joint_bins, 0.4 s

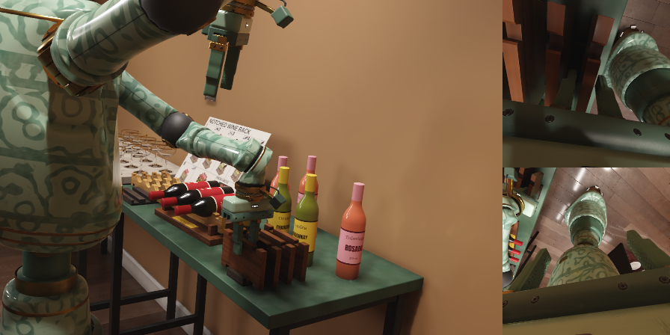R joints 138 71 -98 130 -94 127 -132, 277 -269 451, -9 12 -99, -48 -88 -7, 110. L joints 60 -5 -78 70 87 -110 31, 422 -78 79, 0 0 -100, -97 -24 0, 28. Torso joints 379. Base. Camera 32 -1117 495, 34 92 -20, 94 -33 9

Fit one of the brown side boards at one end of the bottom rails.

128 128 128 128 128 128 128 255 130 128 128 130 131 125 131 0 128 128 128 128
